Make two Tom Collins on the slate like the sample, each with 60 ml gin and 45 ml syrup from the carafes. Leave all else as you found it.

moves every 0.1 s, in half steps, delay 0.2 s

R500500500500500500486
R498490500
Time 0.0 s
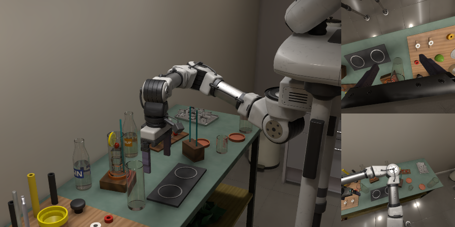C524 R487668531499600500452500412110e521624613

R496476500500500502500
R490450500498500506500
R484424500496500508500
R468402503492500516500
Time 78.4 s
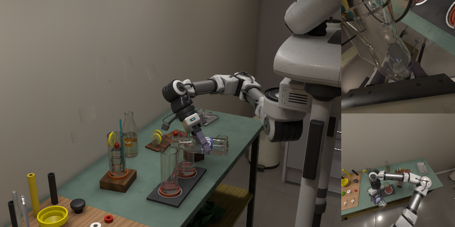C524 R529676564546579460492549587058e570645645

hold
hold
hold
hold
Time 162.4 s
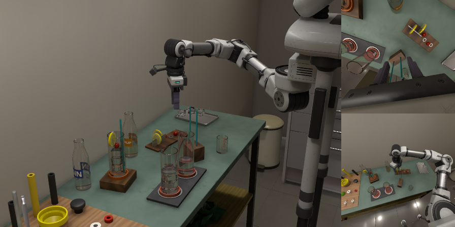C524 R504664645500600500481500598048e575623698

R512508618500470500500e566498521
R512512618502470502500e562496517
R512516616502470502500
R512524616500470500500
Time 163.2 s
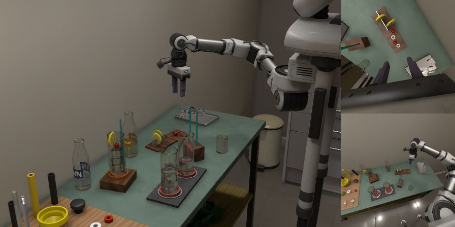C524 R509671693500600499442500581048e596630706

R510554606502470500500
R510558604502470500500
R510558602500470502500
R510558602500470502500
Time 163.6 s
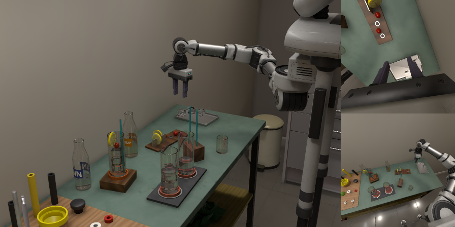C524 R511682715500600500426500567048e600637708

R510556598502472502500
R508550588502474500500
R505536566502480500500
R503524544502486500500
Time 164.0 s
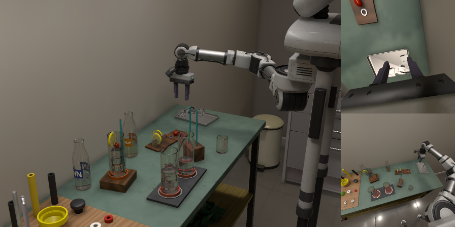C524 R514693735500600499414500552048e599643708

R502512522
hold
hold
hold
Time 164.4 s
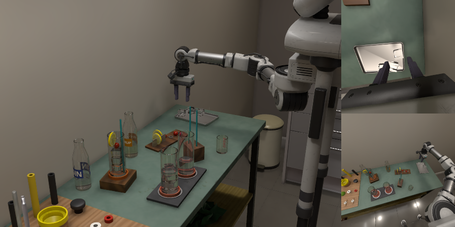C524 R514697741500600500411500546048e598644708

R500512500
R500526500
R502548500
R502562502
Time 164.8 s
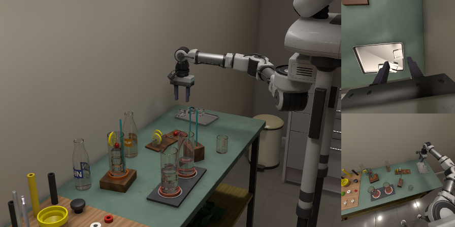C524 R514699740500600500411500546048e598645708

R502560502
R500548500
R500536500
R500526498
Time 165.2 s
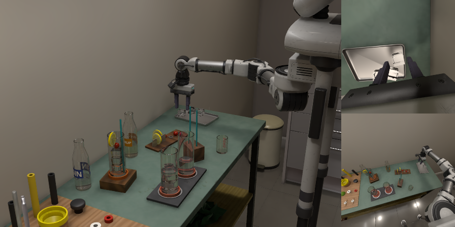C524 R515710741500600500411500546048e598651708

R500514500
hold
hold
R500500500500500500477
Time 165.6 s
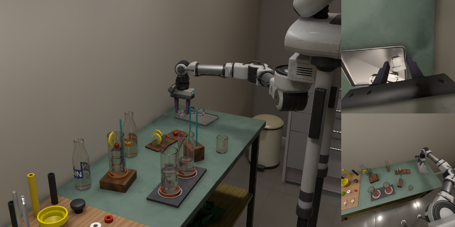C524 R515714741500600500411500546048e598653708

hold
hold
hold
hold
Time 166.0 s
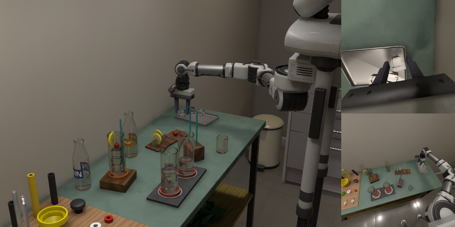C524 R515714741500600500411500546043e598653708

hold
hold
hold
R500486500
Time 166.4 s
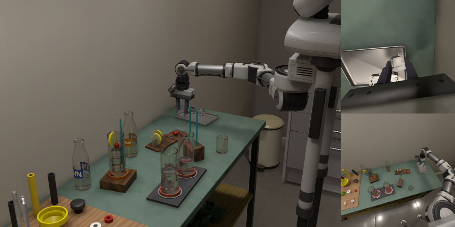C524 R515714741500600500411500546033e598653708

R500468500
R498448498
R496434490
R489428470
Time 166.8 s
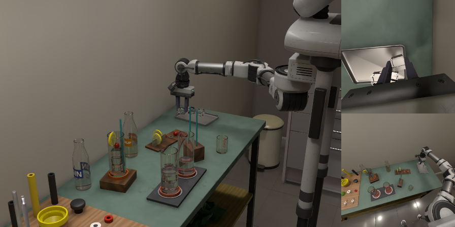C524 R514708741500600500411500546033e598650708

R481424448
R475424431
R474422425
R472422423
